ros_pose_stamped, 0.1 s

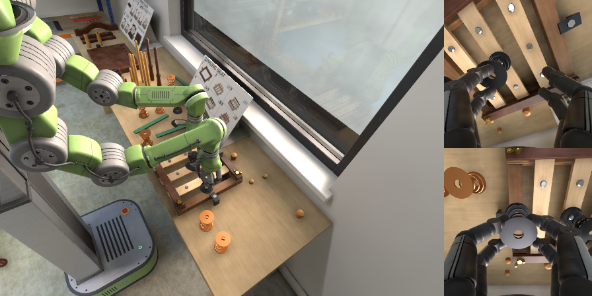R 462 -270 139, -1 0 -100, -2 100 0, 23, tips 19 -19 146, 18 20 145, -18 20 145, -18 -18 145. L 502 -94 135, -1 -1 -100, 49 87 -1, 70, tips 18 42 147, 18 -44 148, -18 -43 147, -18 42 146. Base. Camera 165 -698 911, 42 51 -75, 84 -54 9
right_pose: {position: {x: 0.4624, y: -0.2700, z: 0.1391}, orientation: {x: 0.008, y: -1.000, z: 0.002, w: 0.004}}
right_gripper: {position: 0.0226}
right_thumb: {thumb_x: 0.0186, thumb_y: -0.0185, thumb_z: 0.1456}
right_index: {index_x: 0.0184, index_y: 0.0200, index_z: 0.1453}
right_middle: {middle_x: -0.0184, middle_y: 0.0205, middle_z: 0.1451}
right_ring: {ring_x: -0.0184, ring_y: -0.0184, ring_z: 0.1450}
left_pose: {position: {x: 0.5023, y: -0.0943, z: 0.1349}, orientation: {x: -0.253, y: -0.968, z: 0.006, w: 0.002}}
left_gripper: {position: 0.0698}
left_thumb: {thumb_x: 0.0185, thumb_y: 0.0423, thumb_z: 0.1465}
left_index: {index_x: 0.0184, index_y: -0.0436, index_z: 0.1479}
left_middle: {middle_x: -0.0184, middle_y: -0.0433, middle_z: 0.1473}
left_ring: {ring_x: -0.0184, ring_y: 0.0416, ring_z: 0.1463}
base: {forward: 0.0000, left: 0.0000, turn_left: 0.000}

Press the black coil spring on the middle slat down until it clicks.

right_pose: {position: {x: 0.4734, y: -0.2337, z: 0.1359}, orientation: {x: 0.007, y: -1.000, z: 0.001, w: 0.002}}
right_gripper: {position: 0.0076}
right_thumb: {thumb_x: 0.0171, thumb_y: 0.0034, thumb_z: 0.1358}
right_index: {index_x: 0.0214, index_y: -0.0173, index_z: 0.1244}
right_middle: {middle_x: -0.0154, middle_y: -0.0155, middle_z: 0.1251}
right_ring: {ring_x: -0.0154, ring_y: 0.0176, ring_z: 0.1250}
left_pose: {position: {x: 0.5063, y: -0.0713, z: 0.1493}, orientation: {x: -0.237, y: -0.972, z: 0.000, w: 0.001}}
left_gripper: {position: 0.0700}
left_thumb: {thumb_x: 0.0185, thumb_y: 0.0418, thumb_z: 0.1463}
left_index: {index_x: 0.0184, index_y: -0.0430, index_z: 0.1468}
left_middle: {middle_x: -0.0184, middle_y: -0.0431, middle_z: 0.1474}
left_ring: {ring_x: -0.0184, ring_y: 0.0414, ring_z: 0.1463}
base: {forward: -0.0001, left: 0.0001, turn_left: 0.000}
